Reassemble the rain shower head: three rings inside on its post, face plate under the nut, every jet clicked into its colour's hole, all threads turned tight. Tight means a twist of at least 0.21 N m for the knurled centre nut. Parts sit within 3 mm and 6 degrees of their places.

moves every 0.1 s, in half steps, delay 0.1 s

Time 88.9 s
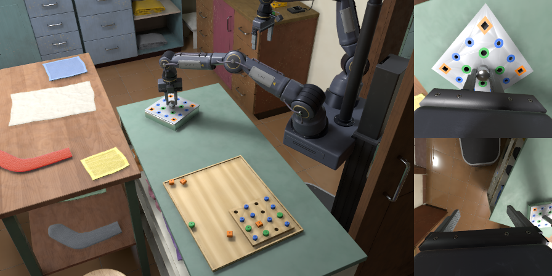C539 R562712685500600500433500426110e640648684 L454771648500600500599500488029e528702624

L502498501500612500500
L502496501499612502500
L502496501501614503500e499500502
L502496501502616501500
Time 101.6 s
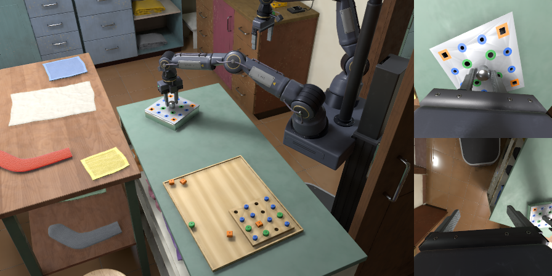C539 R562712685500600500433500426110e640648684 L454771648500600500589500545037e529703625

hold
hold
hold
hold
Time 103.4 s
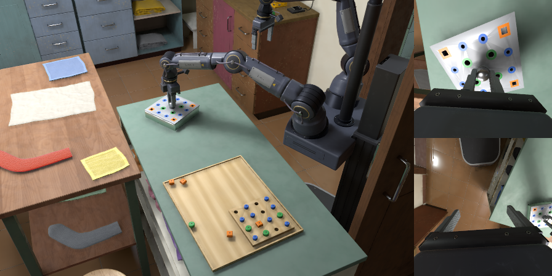C539 R562712685500600500433500426110e640648684 L454771648500600500539500408029e528701623

L502498501500614500500
L502498501500614500500
L502498501500614500500
L502498501502614501500
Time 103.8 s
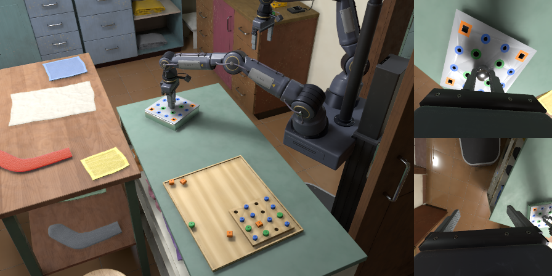C539 R562712685500600500433500426110e640648684 L454771648500600500450500413029e527701622

L501498503502614501500
L501498503502612501500
L501498503502614501500e498506499
L501498503502616501500
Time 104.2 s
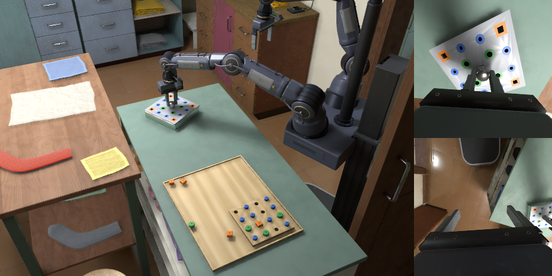C539 R562712685500600500433500426110e640648684 L454771648500600500403500476029e527700620

L503498503502616501500
L503498503502614501500
L503498503500612500500
L503498503500612500500
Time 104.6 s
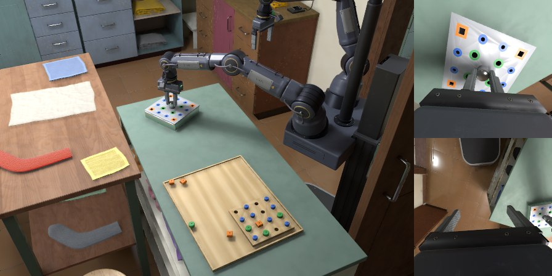C539 R562712685500600500433500426110e640648684 L454771648500600500417500556029e526700619

L504498501502614501500
L504498501502592501500
L504498501500548500504
hold
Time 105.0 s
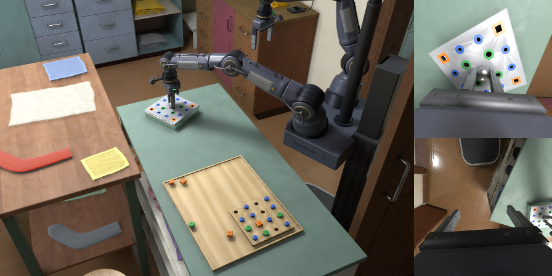C539 R562712685500600500433500426110e640648684 L454772648500600500471500596029e526700618

hold
hold
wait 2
L502498501502508501500
L502498501502516501500
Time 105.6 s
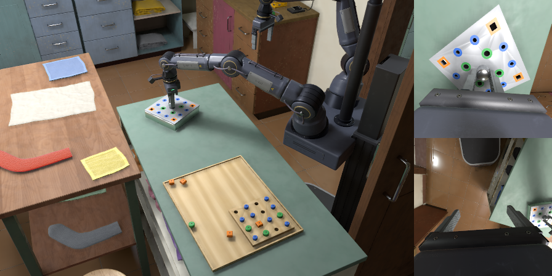C539 R562712685500600500433500426110e640648684 L454772648500600500475500597029e526700618

hold
L504498501499506502500
hold
L504498501500502500500
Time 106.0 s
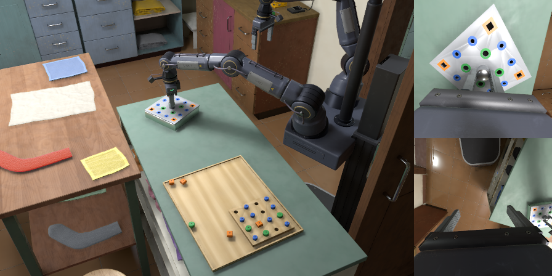C539 R562712685500600500433500426110e640648684 L454772648500600500480500598029e526699618

hold
hold
L504498501500520500500
L504498501500536500500
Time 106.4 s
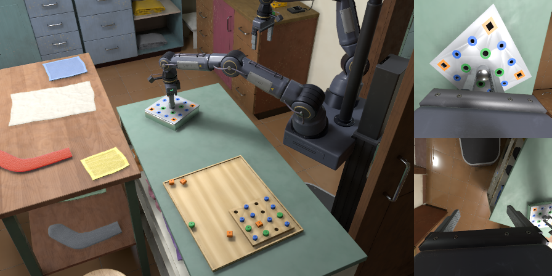C539 R562712685500600500433500426110e640648684 L454772648500600500485500599029e526700618

L504498501500530500500
hold
hold
L502498501502508501500
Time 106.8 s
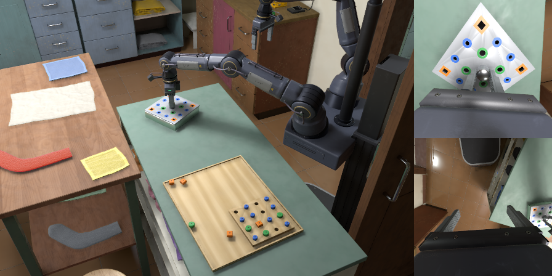C539 R562712685500600500433500426110e640648684 L454772648500600500497500600029e526700618

L502498501502516501500
hold
hold
hold
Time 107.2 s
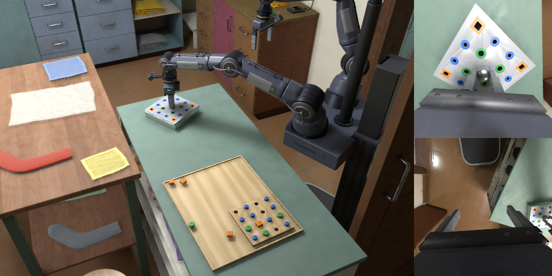C539 R562712685500600500433500426110e640648684 L454772648500600500504500600029e525700617

L504498501500502500511
hold
hold
hold
hold
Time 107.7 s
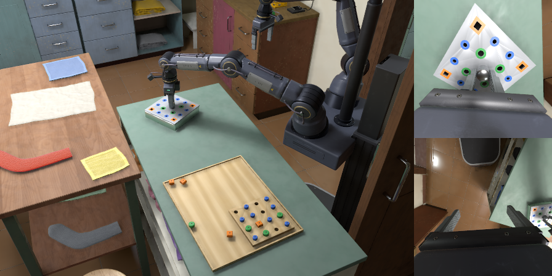C539 R562712685500600500433500426110e640648684 L454772648500600500505500600040e525700617

hold
L503498499499474502500
L503496499499430502500
L504496499500396500500
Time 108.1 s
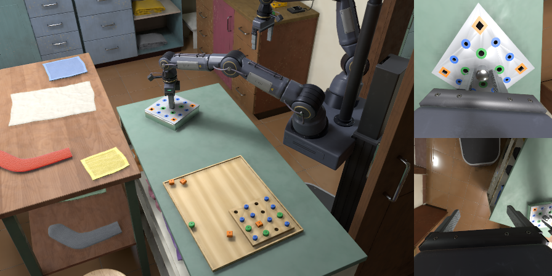C539 R562712685500600500433500426110e640648684 L454772648500600500483500599040e526700618

L503498497500386500500e504506512
L504498499500382500500
L504498501500384500500
L504498501500382500500
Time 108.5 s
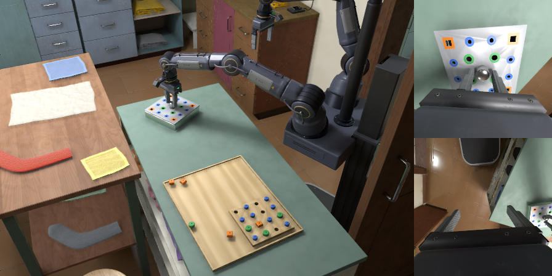C539 R562712685500600500433500426110e640648684 L454771648500600500416500554040e527700620

L503498499500382500500
L503498499500382500500
L503498497500382500500
L504498499500384500500
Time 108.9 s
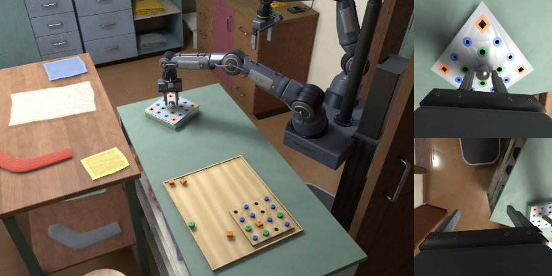C539 R562712685500600500433500426110e640648684 L454772648500600500404500474040e527700621

L504498499500384500500
L504498501500408500500
L503498499500454500500
L503496499500486500500
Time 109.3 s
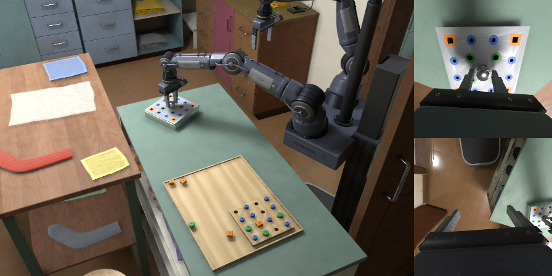C539 R562712685500600500433500426110e640648684 L454772648500600500436500423040e527700621

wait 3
L504498499
hold
hold
L504498499
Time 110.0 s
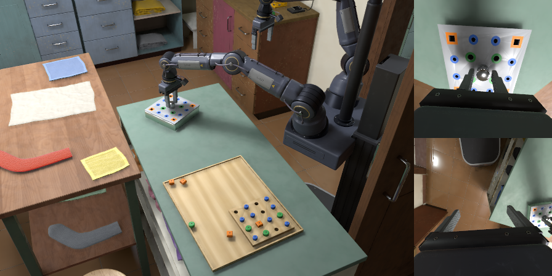C539 R562712685500600500433500426110e640648684 L454772648500600500437500422040e527700621

hold
hold
L504496499500500500460
hold
hold
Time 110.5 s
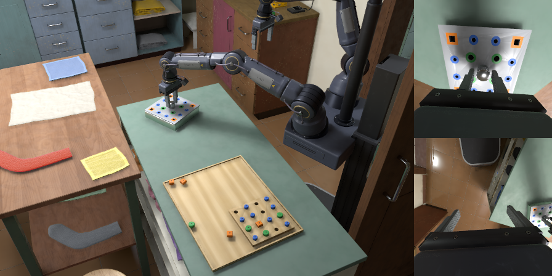C539 R562712685500600500433500426110e640648684 L454771648500600500437500422040e528700621

hold
hold
hold
L504498499500504500500
L504498499500522500500
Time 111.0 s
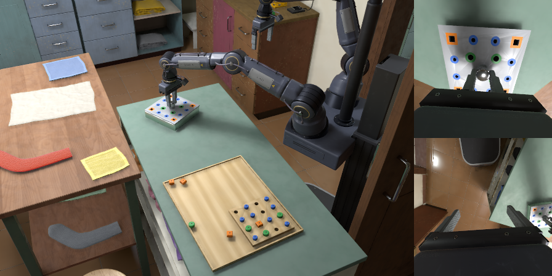C539 R562712685500600500433500426110e640648684 L454771648500600500437500422029e528700621

L504498501500542500500
L504498501500536500500
hold
hold
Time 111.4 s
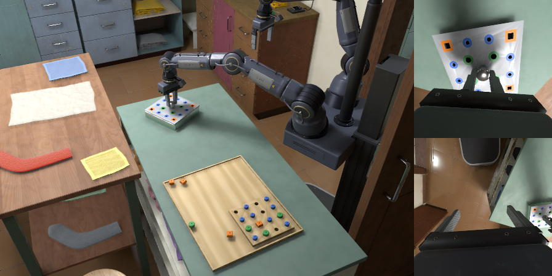C539 R562712685500600500433500426110e640648684 L454771648500600500423500436029e527700621

hold
L504498501502502501511
hold
L504498501500500500500
hold
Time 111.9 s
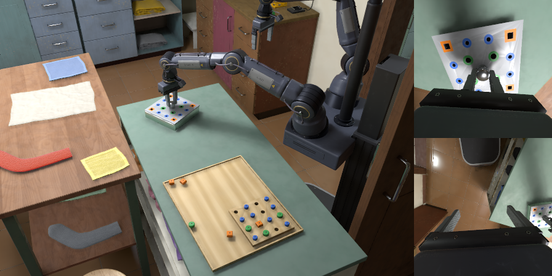C539 R562712685500600500433500426110e640648684 L454771648500600500423500437029e527699621

hold
hold
hold
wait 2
L503484499
